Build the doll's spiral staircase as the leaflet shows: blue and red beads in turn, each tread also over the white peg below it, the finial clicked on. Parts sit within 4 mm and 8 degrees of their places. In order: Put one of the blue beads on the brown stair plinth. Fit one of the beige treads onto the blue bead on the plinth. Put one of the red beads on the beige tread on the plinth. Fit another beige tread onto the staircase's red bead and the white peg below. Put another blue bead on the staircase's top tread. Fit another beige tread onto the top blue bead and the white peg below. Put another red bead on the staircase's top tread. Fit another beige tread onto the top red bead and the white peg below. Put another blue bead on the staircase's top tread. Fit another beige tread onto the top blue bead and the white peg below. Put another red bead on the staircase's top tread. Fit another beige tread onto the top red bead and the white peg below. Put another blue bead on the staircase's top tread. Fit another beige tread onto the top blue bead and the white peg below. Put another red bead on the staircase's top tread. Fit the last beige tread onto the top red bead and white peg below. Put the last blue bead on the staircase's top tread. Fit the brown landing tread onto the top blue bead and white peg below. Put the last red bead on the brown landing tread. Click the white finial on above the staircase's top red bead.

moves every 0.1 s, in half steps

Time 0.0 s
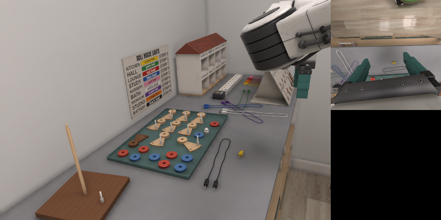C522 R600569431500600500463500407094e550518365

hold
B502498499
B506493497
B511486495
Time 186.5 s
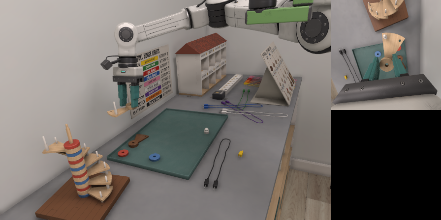C522 R463574445491598482412500547038e548506474

R434446412499532502500
R432450411500530500500
R431454408500528500500
R430460407502528501500
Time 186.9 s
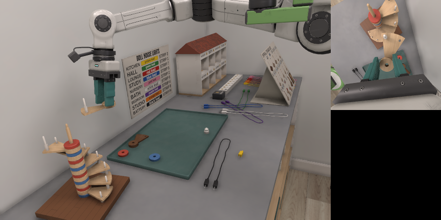C522 R448563426487598484425501566038e534499463

R430466407501528503500
R431476405499524502500
R435486410500520500500
R444498422502516501500
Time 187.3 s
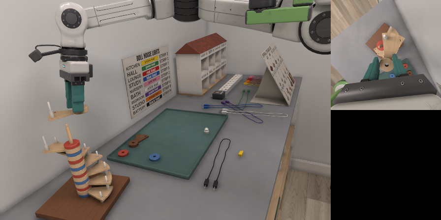C522 R432558404484598487439500580038e519497446

R455506438501510503500
R469508458
R482508475500502500500
R493504489
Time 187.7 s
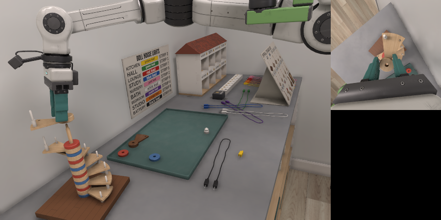C522 R426559396483598488442500582038e512499436

hold
hold
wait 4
R501500503
hold
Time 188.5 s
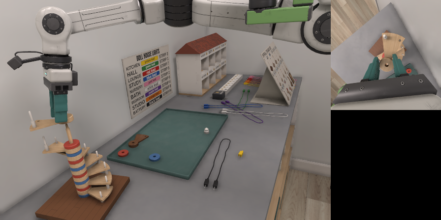C522 R426560396483598488442500582038e512499436

hold
hold
R499500497
R499502497
R499510497
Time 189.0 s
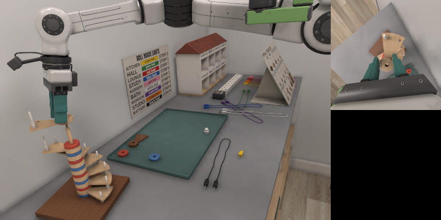C522 R426560395483598488442500582038e511499436

R498520499
R498526499
R500528500
R501526498
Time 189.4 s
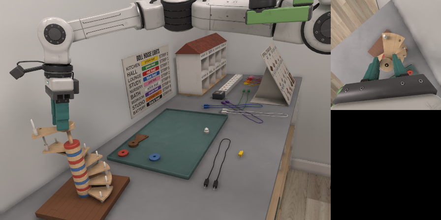C522 R426566395483598488442500582038e511502436

R500526500
hold
R499504502
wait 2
R497502501
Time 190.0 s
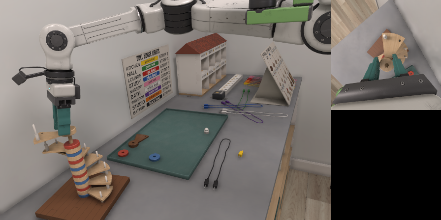C522 R426569395483598488442500582038e511504436

R497506501500502500500
R497510501
R497512501
R499512502501500503500
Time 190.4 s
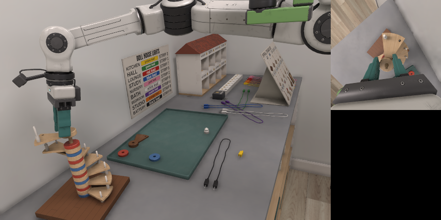C522 R426570395484598488443501582038e511505436

R499512502
R499512502
R500512500
R500512500
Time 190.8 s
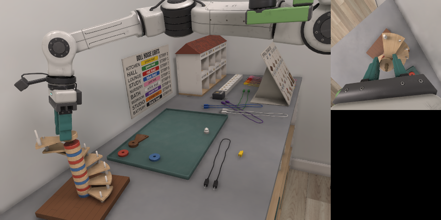C522 R426573395483598488443500582038e511506436

R500510500
R500510500
R500510500
R500508500500500500514
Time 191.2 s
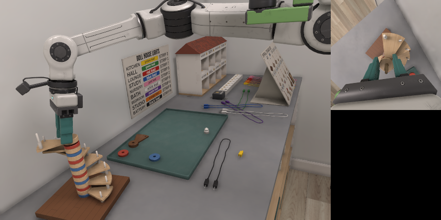C522 R426575395483598488443500582038e511507436

hold
hold
hold
hold
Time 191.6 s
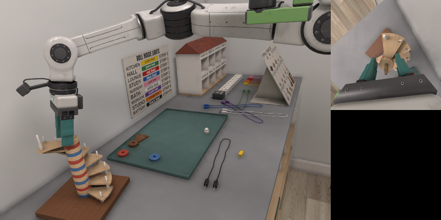C522 R426576395483598488443500582052e510508436

hold
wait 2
R505476503
R513454510
R531438526497498505500
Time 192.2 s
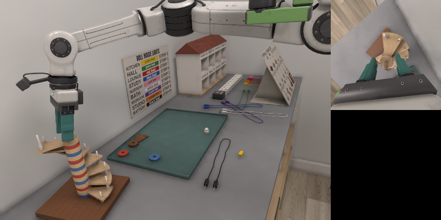C522 R427571396483598488443500582052e512505438

R552444542493498508500
R569474560490498513500e581470599
R578514568489496514500
R581542571488496516500
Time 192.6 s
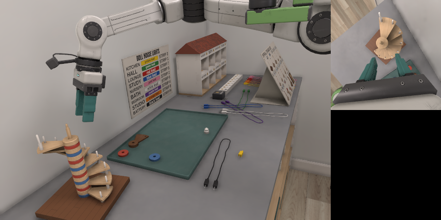C522 R440566408474595482442499581052e528499457

R578554568486494515500
R575562566486494515500
R570568563487496513500
R569572560490496513500
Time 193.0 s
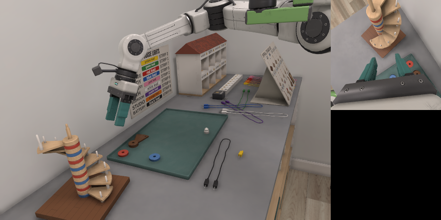C522 R456579422464589472439500579052e549510475

R567574559490496513500
R566578558490498513500
R561580555488498512500
R553578548491496511500
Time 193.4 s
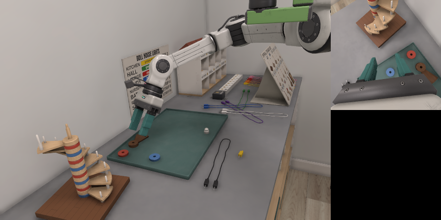C522 R470596434457583465437500578052e571527483

R542570539493498508500
R530554525495498504500
R517540515
R508522507
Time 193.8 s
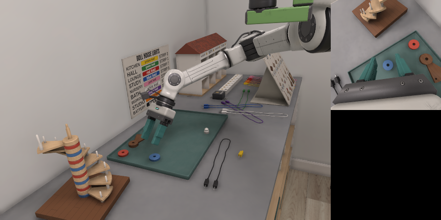C522 R477608441454580461436500577052e582540482

hold
hold
hold
hold
hold
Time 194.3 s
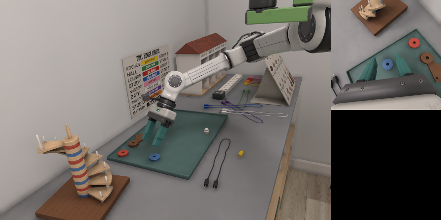C522 R477609441454580461436500577052e582540482

R501518498
R501538498
R499554497
R500558500
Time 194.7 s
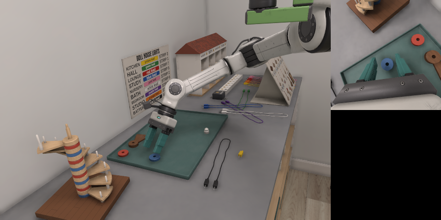C522 R477618440454580461436500577052e581545481

R500548500
R500534500
R500516500
hold
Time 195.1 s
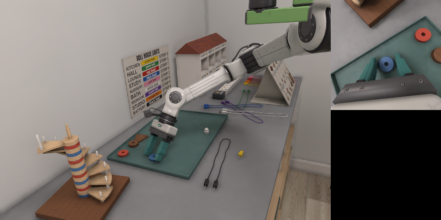C522 R477624440454580461436500577052e581550479

hold
R502500501500500500479
hold
hold
hold
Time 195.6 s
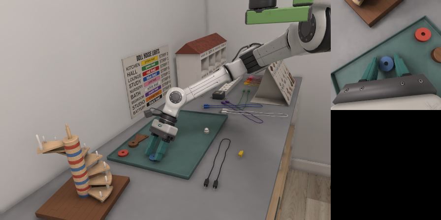C522 R477624440454580461436500577040e581550479

hold
hold
hold
R500498500500500500492
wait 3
R500476500
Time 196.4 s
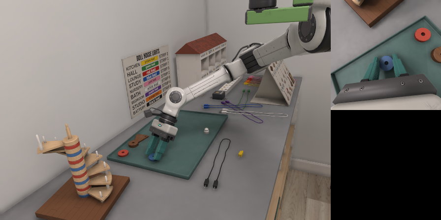C522 R477624440454580461436500577038e581550479

R498450499
R496420495500502500500
R490400489
R479388481500504500500
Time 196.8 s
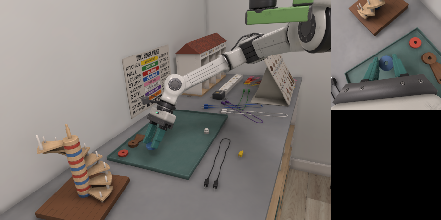C522 R477611440454580462437500577038e581539482

R468388472500506500500
R459392464500506500500
R451396457500508500500
R444402453499510502500
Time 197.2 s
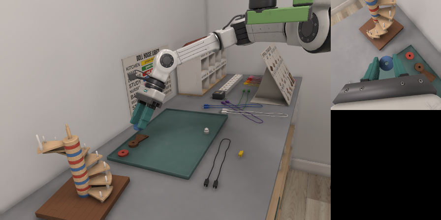C522 R468585432452580465441500581038e571522483

R440408448499510502500
R434416442500510500500
R428424436500510500500
R422436432500508500500
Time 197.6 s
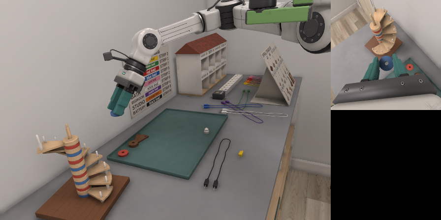C522 R456569422449580468446500584038e555508478

R418446430499508502500
R416464429501508503500
R418478430502506501500
R429492439500504500500
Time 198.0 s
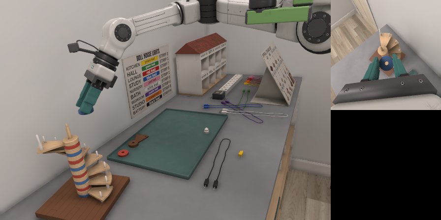C522 R436558405447580471451500587038e536501465

R444504450
R463510469
R477510479
R491504492
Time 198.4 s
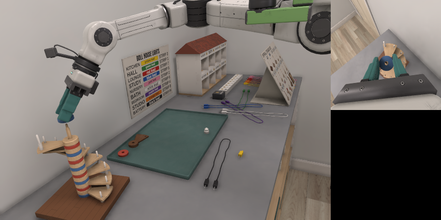C522 R427560397447580471452500588038e527503458

hold
hold
hold
R500500500
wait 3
R503500499500502500500
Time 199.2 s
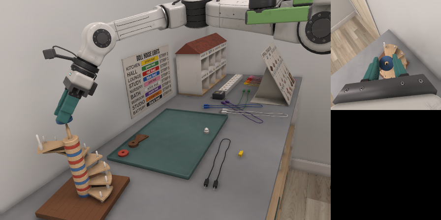C522 R426560396447580471452500588038e527503457

R503502499
R503514499
R502526501
R500534500
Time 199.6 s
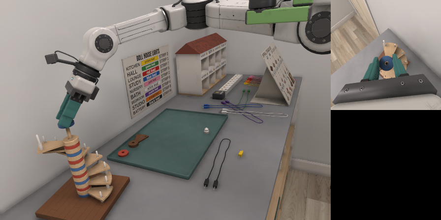C522 R427564396447580471453500588038e527504457

R500538500
R500540500
R500538500500500500514
R500524500
